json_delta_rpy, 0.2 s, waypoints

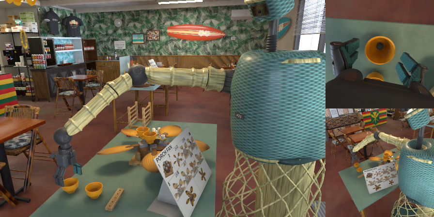R 960 -335 834, 0 -1 -100, -75 -66 0, 102. Base. Camera 911 813 1491, -36 -89 -27, -92 38 -2

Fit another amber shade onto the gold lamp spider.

{"arm": {"position": {"x": 0.2, "y": 0.0, "z": 6.2}, "rotation": {"roll": 0.0, "pitch": 0.1, "yaw": 0.0}}}
